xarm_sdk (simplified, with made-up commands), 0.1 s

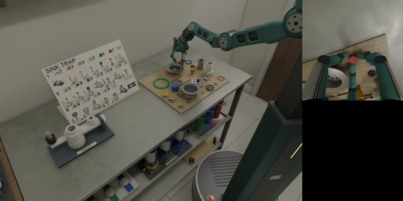R 586 307 25, 0 -1 -100, -28 -96 1, 29, tips 0 -23 153, 20 11 152, -20 12 152. Base. Camera -589 584 783, 73 -5 -68, -9 -100 -2
arm.set_servo_cartesian([586.4, 307.3, 25.5, 179.6, 0.1, -16.0])
arm.set_gripper_position(169)
arm.move_thumb(0.0, -23.0, 152.7)
arm.move_index(19.8, 11.4, 152.0)
arm.move_middle(-20.0, 11.5, 152.1)
base.move(0.0, 0.0, 0.0)

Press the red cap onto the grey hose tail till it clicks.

arm.set_servo_cartesian([586.3, 307.2, 25.5, 179.6, 0.1, -16.0])
arm.set_gripper_position(116)
arm.move_thumb(0.0, -17.0, 152.7)
arm.move_index(16.8, 9.4, 153.0)
arm.move_middle(-16.0, 9.5, 153.1)
base.move(-0.1, 0.0, 0.0)
